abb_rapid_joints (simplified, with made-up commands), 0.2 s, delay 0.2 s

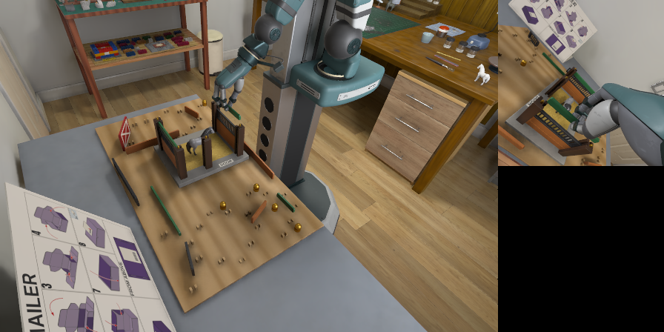R joints 98 3 145 -7 -8, 14 -398 168, -9 -5 -99, -3 -100 5, 0, tips 15 38 124, 24 53 125, 7 54 125. Torso joints 607. Base. Camera 651 -785 653, -56 43 -70, 56 83 6
MoveAbsJ [98.1,2.5,144.6,-7.5,-8.0], v10, fine, tool0;
g_MoveTo 0.3;
Set_thumb [15.1,37.9,124.0];
Set_index [23.8,52.5,125.4];
Set_middle [7.0,53.9,125.0];
Set_torso [607.5];
Set_base [0.0,0.0,0.0];

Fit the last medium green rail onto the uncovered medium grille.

MoveAbsJ [98.2,2.8,144.7,-7.8,-8.1], v10, fine, tool0;
g_MoveTo 0.0;
Set_thumb [16.4,57.0,116.8];
Set_index [21.1,42.0,121.1];
Set_middle [5.3,44.9,119.8];
